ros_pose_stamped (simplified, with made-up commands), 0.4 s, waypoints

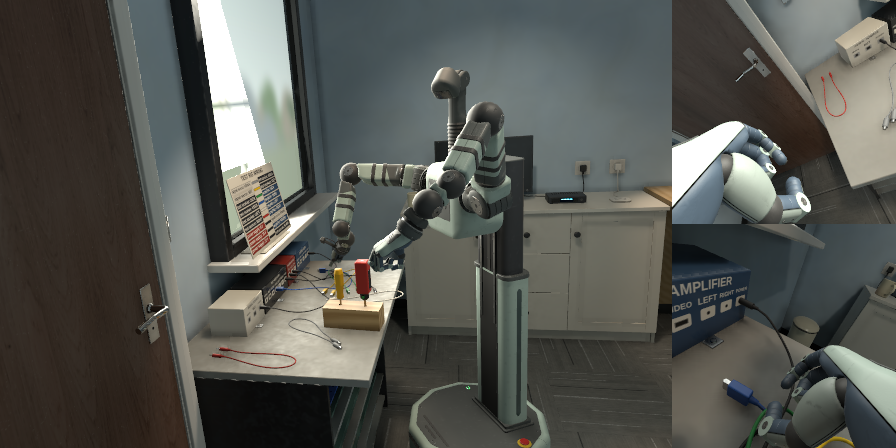R 399 -492 36, 43 -25 -87, -49 -87 1, 9, tips 14 24 91, 15 55 91, 5 37 62, -8 34 56. L 481 384 306, -3 -17 -98, -99 16 0, 10, tips 15 -24 90, 14 -55 91, 5 -37 62, -8 -34 56. Base. Camera 898 1466 739, -26 -93 -25, -95 28 -8
right_pose: {position: {x: 0.3986, y: -0.4920, z: 0.0363}, orientation: {x: 0.935, y: -0.244, z: 0.250, w: 0.068}}
right_gripper: {position: 0.0091}
right_thumb: {thumb_x: 0.0145, thumb_y: 0.0240, thumb_z: 0.0907}
right_index: {index_x: 0.0145, index_y: 0.0547, index_z: 0.0913}
right_middle: {middle_x: 0.0055, middle_y: 0.0367, middle_z: 0.0625}
right_ring: {ring_x: -0.0081, ring_y: 0.0337, ring_z: 0.0556}
left_pose: {position: {x: 0.4806, y: 0.3844, z: 0.3062}, orientation: {x: 0.645, y: -0.759, z: 0.057, w: 0.066}}
left_gripper: {position: 0.0095}
left_thumb: {thumb_x: 0.0149, thumb_y: -0.0237, thumb_z: 0.0903}
left_index: {index_x: 0.0145, index_y: -0.0550, index_z: 0.0915}
left_middle: {middle_x: 0.0050, middle_y: -0.0366, middle_z: 0.0621}
left_ring: {ring_x: -0.0082, ring_y: -0.0338, ring_z: 0.0558}
base: {forward: 0.0000, left: 0.0000, turn_left: 0.000}

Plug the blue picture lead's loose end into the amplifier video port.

right_pose: {position: {x: 0.3994, y: -0.4915, z: 0.0328}, orientation: {x: 0.935, y: -0.243, z: 0.250, w: 0.067}}
right_gripper: {position: 0.0093}
right_thumb: {thumb_x: 0.0141, thumb_y: 0.0237, thumb_z: 0.0904}
right_index: {index_x: 0.0142, index_y: 0.0544, index_z: 0.0913}
right_middle: {middle_x: 0.0055, middle_y: 0.0368, middle_z: 0.0628}
right_ring: {ring_x: -0.0081, ring_y: 0.0337, ring_z: 0.0557}
left_pose: {position: {x: 0.4804, y: 0.3843, z: 0.3062}, orientation: {x: 0.645, y: -0.759, z: 0.057, w: 0.067}}
left_gripper: {position: 0.0093}
left_thumb: {thumb_x: 0.0148, thumb_y: -0.0239, thumb_z: 0.0902}
left_index: {index_x: 0.0144, index_y: -0.0547, index_z: 0.0912}
left_middle: {middle_x: 0.0047, middle_y: -0.0371, middle_z: 0.0626}
left_ring: {ring_x: -0.0082, ring_y: -0.0344, ring_z: 0.0555}
base: {forward: 0.0001, left: 0.0001, turn_left: 0.000}
